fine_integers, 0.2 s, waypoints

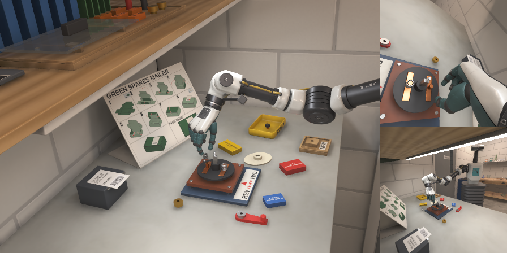R 537 -513 974, 3 3 -100, 85 53 4, 16, tips 15 25 124, 15 69 125, 6 43 74, -10 40 66, -22 39 60. Base. Camera 795 572 1620, -17 -88 -45, -97 23 -8
53716,-51298,97375,15180,27345,648,1558,1480,2530,12429,1507,6853,12522,617,4323,7396,-990,4002,6556,-2167,3890,5956,0,0,0

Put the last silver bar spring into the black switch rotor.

52570,-56611,96191,18544,25241,365,1536,1481,2485,12426,1490,6804,12517,573,4369,7369,-988,3981,6531,-2130,3896,5907,6,3,2
